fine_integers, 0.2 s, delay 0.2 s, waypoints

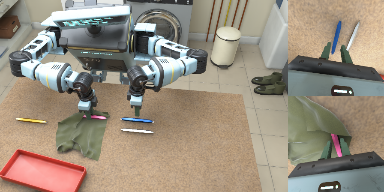R 480 26 26, 0 0 -100, -100 1 0, 28. L 472 259 79, 0 0 -100, 100 0 0, 32. Base. Camera 1291 380 995, -71 -8 -70, -12 99 1
47978,2589,2603,22047,-22328,-6,2777,47230,25907,7884,-22158,-22222,22,3177,0,0,0

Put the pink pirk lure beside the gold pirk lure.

47976,2589,2003,22049,-22344,4,2777,47230,25907,8784,-22266,-22082,101,3177,59,2,0
